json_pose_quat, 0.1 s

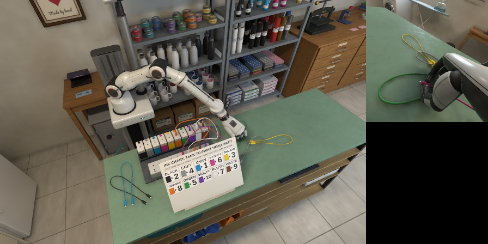R 522 683 851, -10 29 -95, 94 33 0, 0, tips 24 52 154, 26 79 156, 10 63 89, -14 60 80, -31 59 72. Base. Camera 1254 71 1960, -66 20 -73, 36 93 -7
{"arm": {"position": [0.522, 0.683, 0.851], "rotation": [0.127, -0.573, -0.805, -0.092], "gripper": 0.000, "thumb": [0.024, 0.052, 0.154], "index": [0.026, 0.079, 0.156], "middle": [0.010, 0.063, 0.089], "ring": [-0.014, 0.060, 0.080], "little": [-0.031, 0.059, 0.072]}, "base": [0.000, 0.000, 0.000]}

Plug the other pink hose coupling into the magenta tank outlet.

{"arm": {"position": [0.522, 0.682, 0.875], "rotation": [0.126, -0.572, -0.805, -0.093], "thumb": [0.027, 0.074, 0.142], "index": [0.031, 0.058, 0.143], "middle": [0.010, 0.064, 0.089], "ring": [-0.015, 0.062, 0.079]}}
